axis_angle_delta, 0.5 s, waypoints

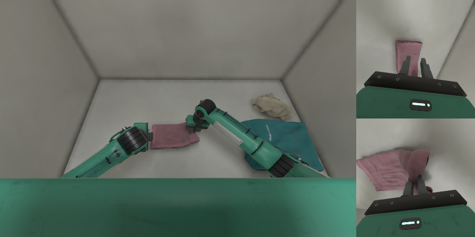R 518 -77 892, 0 21 -98, 0 -98 -21, 12. L 438 146 1011, 53 1 -85, 85 0 53, 28. Base. Head 0 57. Camera 124 0 1638, 54 0 -84, 0 -100 0

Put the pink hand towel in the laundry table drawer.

right position: -0.4 1.4 20.2; rotation: 0.15 -0.98 -0.10 11.5; gripper: 0.6
left position: 0.0 0.0 0.0
base: 0.0 0.0 0.0
head: -0.1 0.0
